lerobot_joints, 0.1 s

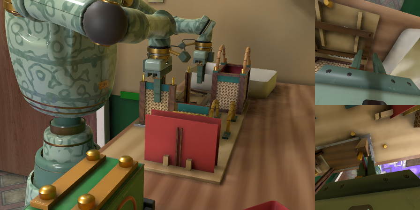R joints 90 23 -96 117 -134 103 59, 372 -50 103, 1 0 -100, 6 -100 0, 3. L joints 27 68 -28 119 106 -115 78, 383 372 71, 0 0 -100, -5 100 0, 30. Torso joints 308. Base. Camera 753 -988 406, -36 88 -31, 92 39 3
{"right_j1.pos": 89.8, "right_j2.pos": 23.4, "right_j3.pos": -95.9, "right_j4.pos": 117.5, "right_j5.pos": -134.0, "right_j6.pos": 102.9, "right_j7.pos": 59.5, "right_grip.pos": 3, "left_j1.pos": 26.8, "left_j2.pos": 67.7, "left_j3.pos": -27.6, "left_j4.pos": 119.0, "left_j5.pos": 106.3, "left_j6.pos": -115.1, "left_j7.pos": 78.1, "left_grip.pos": 28, "t1.pos": 308.1, "forward.pos": 0.0, "left.pos": 0.0, "turn_left.pos": 0.0}

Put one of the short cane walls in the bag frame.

{"right_j1.pos": 89.8, "right_j2.pos": 23.4, "right_j3.pos": -96.0, "right_j4.pos": 117.4, "right_j5.pos": -134.0, "right_j6.pos": 102.9, "right_j7.pos": 59.4, "right_grip.pos": 26, "left_j1.pos": 26.9, "left_j2.pos": 67.6, "left_j3.pos": -27.6, "left_j4.pos": 119.0, "left_j5.pos": 106.3, "left_j6.pos": -115.1, "left_j7.pos": 78.1, "left_grip.pos": 28, "t1.pos": 308.1, "forward.pos": 0.1, "left.pos": 0.1, "turn_left.pos": 0.0}
